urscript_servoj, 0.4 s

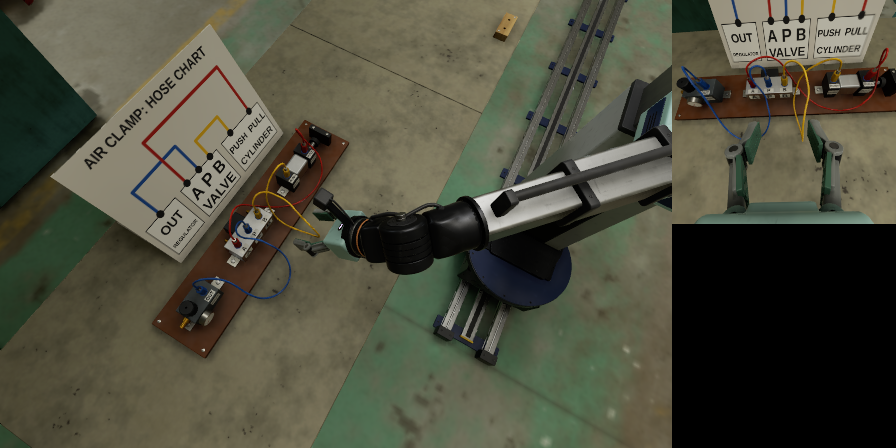R joints 43 87 133 129 -37 -58 60, 580 -655 161, 1 -71 -70, -100 0 -2, 60. Torso joints 689. Base. Camera 773 -520 793, -34 -14 -93, -49 87 4
servoj([0.7511, 1.5166, 0.133, 0.129, -0.6538, -1.0079, 1.0432])
rq_move(96)
set_torso([0.689])
set_base([0.000, 0.000, 0.0000])

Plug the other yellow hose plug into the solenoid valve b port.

halt
